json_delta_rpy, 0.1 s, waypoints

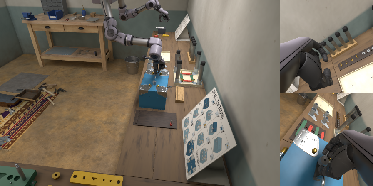R 442 -373 974, 2 -1 -100, 22 98 -1, 30, tips 15 24 124, 22 69 125, 5 69 125, -11 40 66, -27 38 59. L 461 359 1163, 5 0 -100, -100 -8 -5, 7, tips 15 -31 108, 22 -62 109, 5 -43 74, -11 -40 66, -27 -38 59. Base. Camera 491 -1648 1623, -11 83 -55, 99 14 0

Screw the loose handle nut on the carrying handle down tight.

{"right": {"position": {"x": -1.2, "y": 1.2, "z": -0.7}, "rotation": {"roll": 0.6, "pitch": 0.5, "yaw": 8.0}, "grip": 0.32, "thumb": {"thumb_x": 0.1, "thumb_y": 0.1, "thumb_z": 0.0}, "index": {"index_x": 0.3, "index_y": 0.1, "index_z": 1.0}, "middle": {"middle_x": 0.0, "middle_y": -0.1, "middle_z": 0.0}, "ring": {"ring_x": 0.0, "ring_y": 0.0, "ring_z": 0.1}, "little": {"little_x": -0.1, "little_y": 0.0, "little_z": 0.1}}, "left": {"position": {"x": -0.5, "y": 0.0, "z": -0.2}, "rotation": {"roll": -0.1, "pitch": 0.1, "yaw": 0.0}, "grip": 0.08, "thumb": {"thumb_x": 0.2, "thumb_y": -0.6, "thumb_z": -0.1}, "index": {"index_x": 0.2, "index_y": -0.2, "index_z": 0.1}, "middle": {"middle_x": 0.0, "middle_y": -0.3, "middle_z": -1.4}, "ring": {"ring_x": -0.1, "ring_y": 0.0, "ring_z": -0.5}, "little": {"little_x": -0.1, "little_y": 0.0, "little_z": 0.1}}, "base": {"forward": 0.1, "left": -0.6, "turn_left": 0.0}}
